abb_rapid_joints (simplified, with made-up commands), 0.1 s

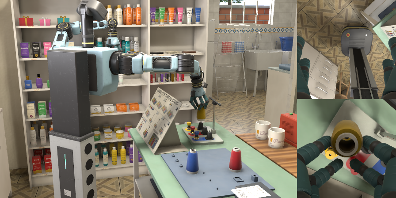R joints 94 68 -111 86 85 -63 126, 531 -440 162, 20 -6 -98, -28 -96 0, 38, tips 19 -26 131, 19 28 131, -19 13 127, -19 -13 128. L joints 129 34 -107 89 -59 97 -38, 472 146 438, 0 0 -100, 0 -100 0, 112, tips 19 66 131, 19 -66 131, -19 -66 131, -19 66 131. Torso joints 758. Base. Camera -1235 -1100 672, 84 48 -24, 50 -87 -1
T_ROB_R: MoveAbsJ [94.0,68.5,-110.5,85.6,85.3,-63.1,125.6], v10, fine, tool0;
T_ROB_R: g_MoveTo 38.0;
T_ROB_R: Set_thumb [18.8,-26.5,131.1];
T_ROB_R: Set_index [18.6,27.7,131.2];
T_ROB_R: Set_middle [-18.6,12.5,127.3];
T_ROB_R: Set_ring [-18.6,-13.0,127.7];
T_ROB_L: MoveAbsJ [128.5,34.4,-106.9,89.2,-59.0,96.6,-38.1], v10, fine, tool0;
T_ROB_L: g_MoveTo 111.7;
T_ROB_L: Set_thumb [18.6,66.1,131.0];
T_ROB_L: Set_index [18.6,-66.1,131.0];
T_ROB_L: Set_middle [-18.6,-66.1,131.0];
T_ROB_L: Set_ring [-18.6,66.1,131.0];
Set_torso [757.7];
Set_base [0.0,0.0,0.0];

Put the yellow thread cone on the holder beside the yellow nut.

T_ROB_R: MoveAbsJ [93.2,68.1,-110.7,85.2,85.2,-62.2,125.7], v40, fine, tool0;
T_ROB_R: g_MoveTo 23.3;
T_ROB_R: Set_thumb [18.8,-16.2,129.0];
T_ROB_R: Set_index [18.6,11.6,127.2];
T_ROB_R: Set_middle [-18.6,12.1,127.6];
T_ROB_R: Set_ring [-18.6,-12.5,127.6];
Set_base [-0.1,-0.2,0.0];
